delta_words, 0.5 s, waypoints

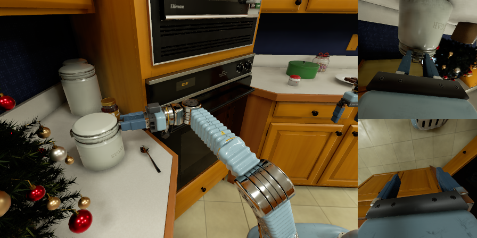R 744 409 692, 0 100 0, -100 0 0, 94. L -169 302 485, -95 1 -31, 31 0 -95, 33. Camera 1335, 0 51 86, 100 0 0

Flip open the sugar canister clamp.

R right 0 tipaway 0 L left 4 up 32 near 2 tipaway 5 tipright 14
